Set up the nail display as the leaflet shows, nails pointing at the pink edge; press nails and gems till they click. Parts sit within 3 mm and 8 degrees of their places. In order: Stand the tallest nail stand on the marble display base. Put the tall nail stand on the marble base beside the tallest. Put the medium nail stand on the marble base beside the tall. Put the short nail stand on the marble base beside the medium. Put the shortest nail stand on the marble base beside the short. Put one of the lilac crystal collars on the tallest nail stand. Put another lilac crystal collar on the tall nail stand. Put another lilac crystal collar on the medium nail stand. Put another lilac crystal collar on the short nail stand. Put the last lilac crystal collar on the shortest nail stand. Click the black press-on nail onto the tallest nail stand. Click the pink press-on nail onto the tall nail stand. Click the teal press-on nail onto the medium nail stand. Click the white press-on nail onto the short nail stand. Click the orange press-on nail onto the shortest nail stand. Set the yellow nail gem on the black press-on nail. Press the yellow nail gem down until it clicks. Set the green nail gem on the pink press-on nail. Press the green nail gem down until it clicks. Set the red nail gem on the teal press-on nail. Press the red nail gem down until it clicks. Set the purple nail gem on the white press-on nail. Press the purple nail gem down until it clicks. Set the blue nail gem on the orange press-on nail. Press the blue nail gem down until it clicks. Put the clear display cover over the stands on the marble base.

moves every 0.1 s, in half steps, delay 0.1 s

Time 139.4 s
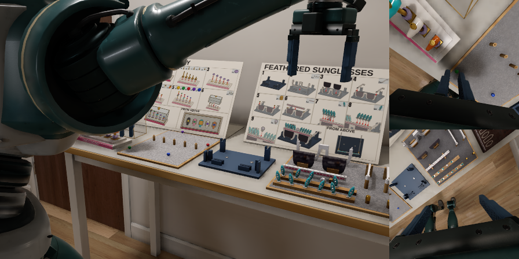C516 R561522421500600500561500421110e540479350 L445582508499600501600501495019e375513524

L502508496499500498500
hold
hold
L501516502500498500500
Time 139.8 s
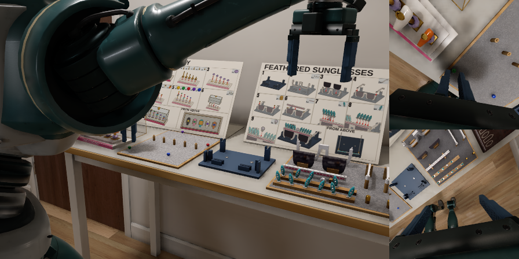C516 R561522421500600500561500421110e540479350 L447586506500600501600501496019e377514524

L501530502
L500528500
L500518500
L500510500
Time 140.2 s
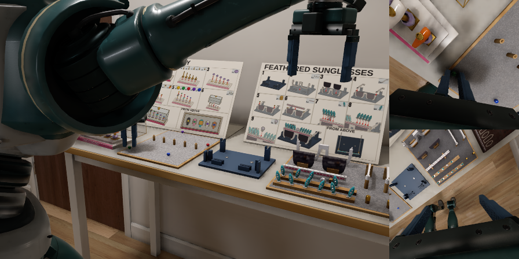C516 R561522421500600500561500421110e540479350 L447590506499600501600501496019e378515524

hold
L500502500
L500500500500500500481
hold
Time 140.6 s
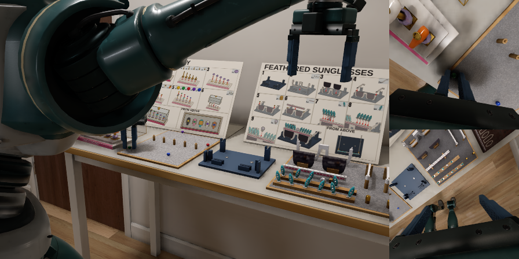C516 R561522421500600500561500421110e540479350 L447591506500600501600501496019e378515524

L500500500
hold
L498498501
L492482505
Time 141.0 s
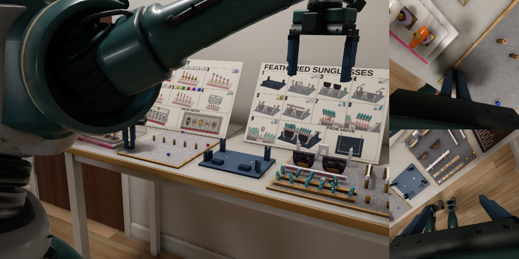C516 R561522421500600500561500421110e540479350 L447591506499600501600501496009e378515524

L483462514
L462448534
L442442550500502500500
L428442561
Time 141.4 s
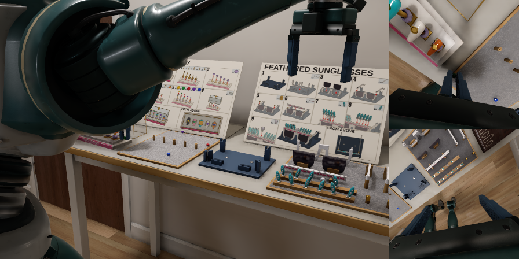C516 R561522421500600500561500421110e540479350 L442583511500600501600500496009e371513522

L423450564500502500500
L420456568499504503500
L419460569e439508449
L420468568501502502500e448514453
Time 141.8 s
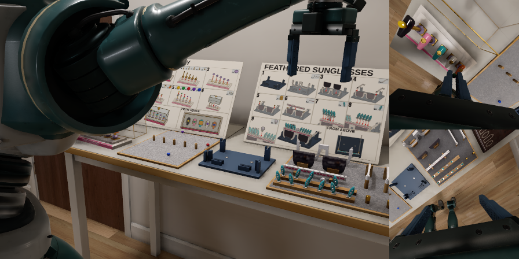C516 R561522421500600500561500421110e540479350 L425572525500600500600500494009e353512512

L424476566500502500500
L441494552
L461510532
L482512516
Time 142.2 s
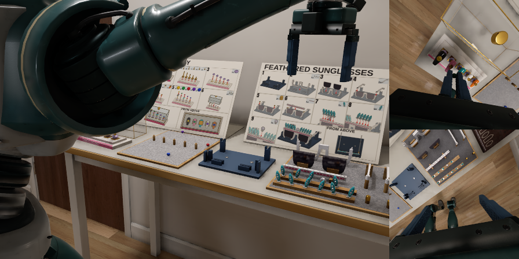C516 R561522421500600500561500421110e539479350 L410569537500600499600500493009e344514503

hold
hold
hold
L500512500
L500522500
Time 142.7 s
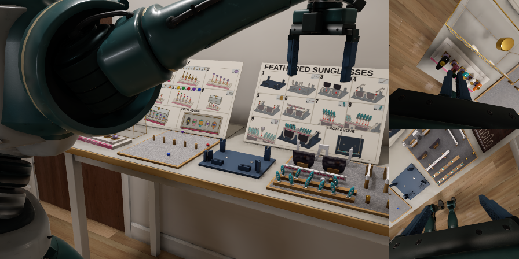C516 R561522421500600500561500421110e539479350 L409570538499600500600501493009e343514503

L502520499
L502510499
L500506500
L500508500
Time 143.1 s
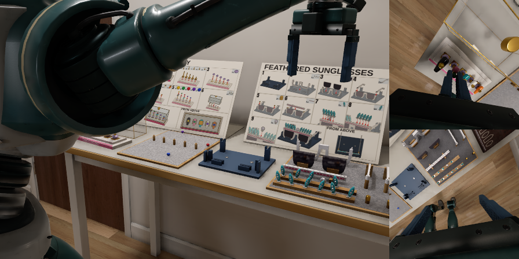C516 R561522421500600500561500421110e539479350 L409574538499600500600501493009e343514503

hold
hold
hold
L500502500500500500510
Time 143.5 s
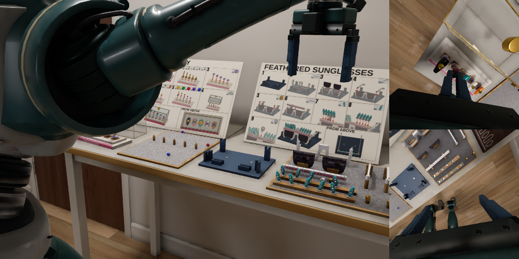C516 R561522421500600500561500421110e539479350 L409574538499600500600501493009e343514503

L500502500500500500508
hold
hold
L500498500
L500488500
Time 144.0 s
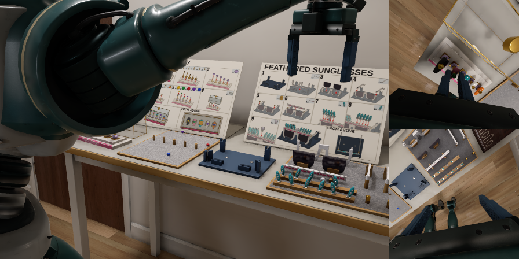C516 R561522421500600500561500421110e539479350 L409575538499600500600501493017e343514503

L500480500
L500484500
hold
hold
